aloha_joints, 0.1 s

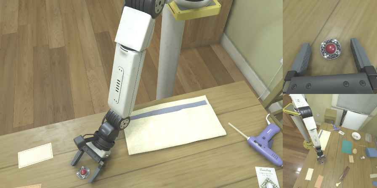R joints 47 82 76 15 -35 171, 518 -477 765, 45 -70 -55, -83 -55 3, 68. Camera 834 -384 1490, -60 17 -79, 27 96 0
[0.818, 1.426, 1.334, 0.269, -0.615, 2.991, 1.00]

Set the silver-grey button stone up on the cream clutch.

[0.818, 1.426, 1.334, 0.269, -0.615, 2.991, 0.41]
